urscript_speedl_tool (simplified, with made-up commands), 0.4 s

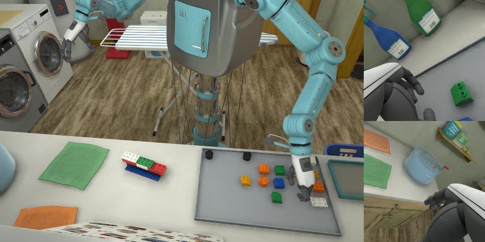R -457 511 994, 0 100 0, -73 0 -69, 96, tips 15 -12 123, 21 106 124, 4 106 125. L 335 747 454, 0 100 0, -20 0 98, 17, tips 17 -24 106, 17 -70 108, 7 -44 74. Base. Camera 794, -3 68 73, 100 5 0

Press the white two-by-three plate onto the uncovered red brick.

right: speedl(in_tool([0.000, 0.000, 0.000, 0.00, 0.00, 0.00]), a=5)
right: rq_move(0)
right: set_thumb([0.000, 0.000, 0.000])
right: set_index([0.000, 0.000, 0.000])
right: set_middle([0.000, 0.000, 0.000])
left: speedl(in_tool([-0.155, -0.079, 0.006, 0.01, 0.01, -0.27]), a=5)
left: rq_move(208)
left: set_thumb([0.000, 0.000, 0.000])
left: set_index([0.000, 0.000, 0.000])
left: set_middle([0.000, 0.000, 0.000])
set_base([0.000, 0.000, 0.000])
